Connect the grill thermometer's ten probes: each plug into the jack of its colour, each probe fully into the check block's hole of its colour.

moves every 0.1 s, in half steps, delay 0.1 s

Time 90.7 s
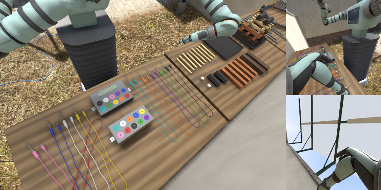C562 R504537366599507490511413548060t513489603i513588604m505537563e396578327 L571614398467581549583500556060t513511603i513413604m505463562e559564440

R513614615392452540500e546392515
R502632559392466547500e539392522
R492628503393480553500e532392529
R486610454399496554500e526398535
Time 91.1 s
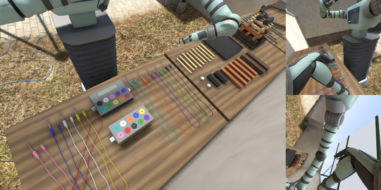C562 R508561392593536509499479598060t513489603i513588604m505537563e405554330 L571614398467581548583500556060t513511603i513413604m505463562e559564440

R480582417406508550500e523406540
R475546396411520543500e518412544
R472514391420528535500e514420546
R473490395430530528500e511432545
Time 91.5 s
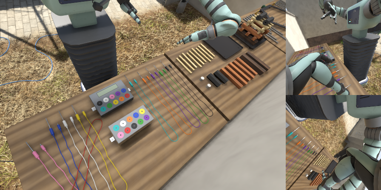C562 R505581374573561468497548587060t513489603i513588604m505537563e410534338 L572614398467581548583500556060t513511603i513413604m505463562e559564440

R473472407441530520500e508444540
R476464425453528513500e506456534
R479466444464522508500e506466527
R484474465475516505500e506478520
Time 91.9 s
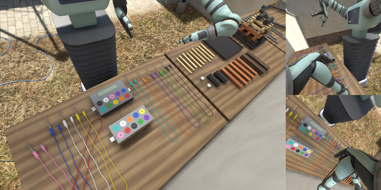C562 R499576352552548429503582557060t513489603i513588604m505537563e410521346 L571614398467581548583500556060t513511603i513413604m505463562e559564440

R489484483487510502500
hold
R497496502
hold
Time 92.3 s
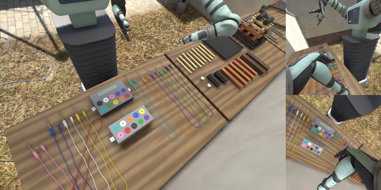C562 R497573346545539420505588547060t513489603i513588604m505537563e411518348 L571614398467581548583500556060t513511603i513413604m505463562e559564440

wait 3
R494496502
R492494503
hold
hold
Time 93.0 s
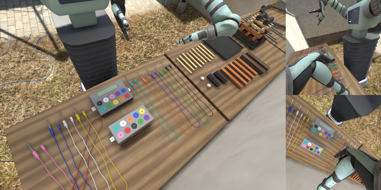C562 R496572347545540420505588547060t513489603i513588604m505537563e410518349 L571614398467581548583500556060t513511603i513413604m505463562e559564440

hold
R498500501 L497500502
R498506501e505516497 L497506502e501514497
R496516501e504528492 L496516501e502524499
R496526501e503538491 L496524501e503532498
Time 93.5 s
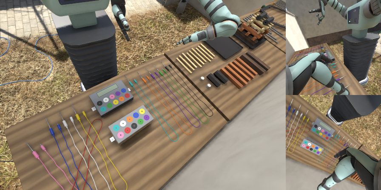C562 R496574347545540420505588547060t513489603i513588604m505537563e411519348 L571616398467581548583500556060t513511603i513413604m505463562e559565440

R496532498e505544489 L496530501501498502500e504538499
R497542499501500502500e507550488 L496540501e504544499
R497548499e508552487 L497546502500500500500e504546499
R497546499e508550487 L497544502e504546499
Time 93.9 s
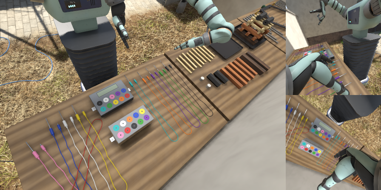C562 R496583346545540420505588547060t513489603i513588604m505537563e411528346 L571625398466580549582500557060t513511603i513413604m505463562e560573440

R497534502e505544489 L496534501e506540501
R497534502e505544489 L496534501e506540501
R496538501e507546488 L494538502e507542500
R496536501e507544488 L497536502e507540500
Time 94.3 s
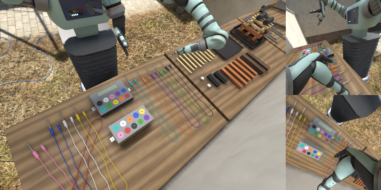C562 R496593346545540420504588547060t513489603i513588604m505537563e413538343 L571634397466581549582500557060t513511603i513413604m505463562e561582441

R498534501e508542490 L497532502e507540500
R498532501e508542490 L496532501e507538500
R497536502e507544488 L497536502e507540500
R496540501e507548486 L497540502e507544500
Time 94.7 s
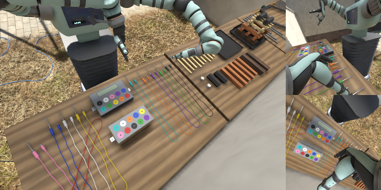C562 R496601346545540420504588547060t513489603i513588604m505537563e414548341 L572643397466581549582500557060t513511603i513413604m505463562e563591443

R497538499e507546486 L496536501e507544500
R497534499e508542487 L496532501e507540500
R497530502e507538488 L496530501e506536498
R497530502e507538488 L497530502e506536498
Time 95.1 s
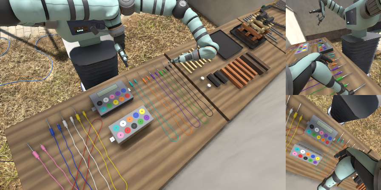C562 R497610346545540420504588547060t513489603i513588604m505537563e415557338 L572652397466581549582500557060t513511603i513413604m505463562e565600444

R496532501e508542487 L497530502e506538498
R497532499e508542487 L497530502e506540498
R498530501e508540487 L496530501e506538498
R498530501e508540487 L496530501e508536497
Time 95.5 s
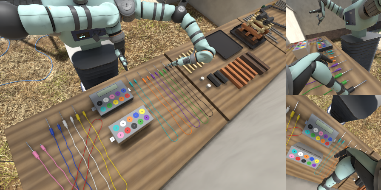C562 R497618346545540420505588547060t513489603i513588604m505537563e416566335 L572660397466581549582500557060t513511603i513413604m505463562e566607445

R496532501e508542487 L496532501e508538497
R496534501e509546484 L496534501e508542497
R497534502e512546485 L497532502e507544500
R497534502e510544486 L497532502e507542500
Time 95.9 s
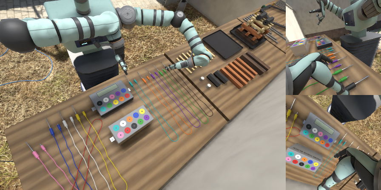C562 R496626346545540420505588547060t513489603i513588604m505537563e418575332 L571668397466581549582500557060t513511603i513413604m505463562e568615446

R497534502e512546485 L497534502e506544498
R497530502e512544485 L497528502e506540498
R497522502e509538489 L497522502e504534499
R495516503e508538490 L495516503e506536501
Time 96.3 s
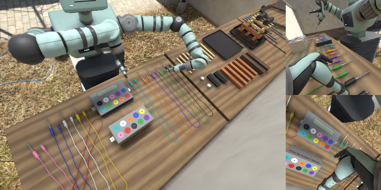C562 R496634346545540420504588547060t513489603i513588604m505537563e420584329 L571675398466581549582500557060t513511603i513413604m505463562e569624447

R495508503499500498500e505530489 L497508502e504526502
R497498502 L496498501e500514500
Le501504497
L496498505500500500500
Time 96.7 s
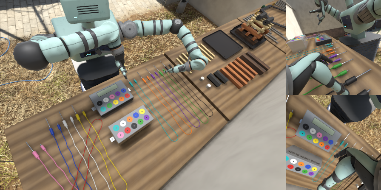C562 R496635346545540420505588547060t513489603i513588604m505537563e421589328 L571676397467581548582500557060t513511603i513413604m505463562e569628449

hold
R499502498
Rt500503501i500497501 Lt500497501i500503501
Rt500508501i500492498 Lt500492501i500508498
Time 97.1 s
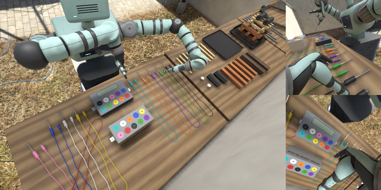C562 R496635347545540420505588547060t513489603i513588604m505537563e421589328 L571677398466581548582500557060t513511603i513413604m505463562e569628449

Rt500511497i500488493 L496498501t500489497i500512493
Rt500512493i500488489 Lt500489493i500512489
Rt500511488i500490488 Lt500489488i500510488
Rt500510488i500490492 Lt500490488i501510492
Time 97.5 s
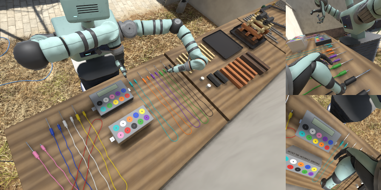C562 R496635347545540420505588547040t513503600i513573597m505537563e421589328 L571677398466581548582500557040t513498600i513427597m505463562e569628449

Rt501512492i501490496 Lt500488492i501510496
Rt501511496i501490499 Lt501489496i501509499
Rt501509499i501495500 Lt501490499i500505500
Rt501509500i501495500 Lt501491500i500505500
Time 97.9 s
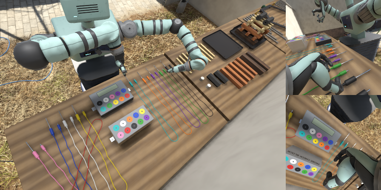C562 R496635347545540420505588547021t514516591i514561591m505537563e421589328 L571677398466581548582500557021t514485591i514439591m505463562e569628449

Rt500502500i500499500 Lt500495500i500501500
Rt500502498i501493497m500500498 Lt500499499i501507498m500500499
Rt499496500i500498500m500500499 Lt499504500i500503500m500500501
Rt500502500i500498501m500500501 Lt500499500m500500501
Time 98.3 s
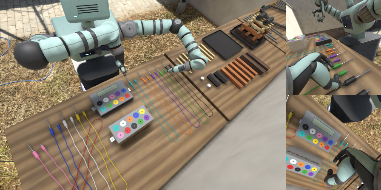C562 R496635347545540420505588547013t514520590i515556590m505537562e421589328 L571677398466581548582500557013t514479590i514444591m505463562e569628449

Rt500503500i500497500m500500501 Lt500498500i500502500m500500501
Rt501514495i502488494m500500498 Lt501487496i502511495m500500498
Rt500502500i500499500m500501500 Lt501499500i500500501m500500499
Rt500499501i499504502m500500501 Lt501500500i499497501
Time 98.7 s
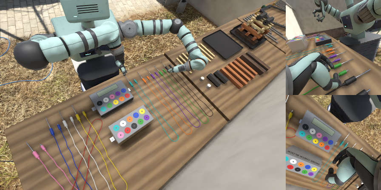C562 R496635347545540420505588547004t514527588i516549588m505537561e421589328 L571677398466581548582500557005t514474589i515450589m505464562e569628449

L502500499t500504502m500500501
L518506490
Ri500501500 L533512485i500499500
L529522490
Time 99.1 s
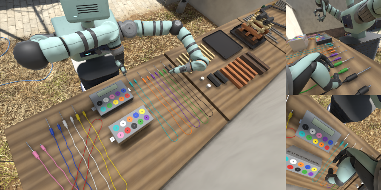C562 R496635347545540420505588547011t514523590i514556592m505537563e421589328 L574678396466581548582500557010t514477591i514444591m505464562e570629447

L518526498
L507514503
hold
hold
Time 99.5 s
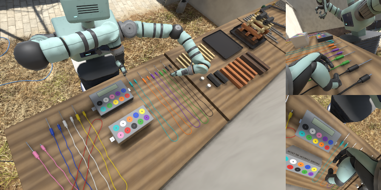C562 R496635347545540420505588547011t514523591i515556592m505537563e421589328 L579683395466581548582500557011t514477591i515444591m505464562e571633442

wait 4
R497498499
hold
hold
L497500502
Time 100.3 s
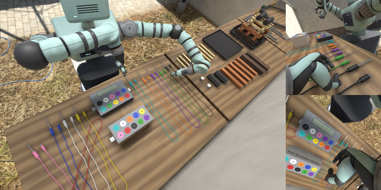C562 R496635346545540420505588547011t514523591i515556592m505537563e421590327 L578683395466581548582500557011t514477591i515444591m505464562e571633442

L488512511498500497500
L477524520495500496500
L474524525
L475520527499498498500
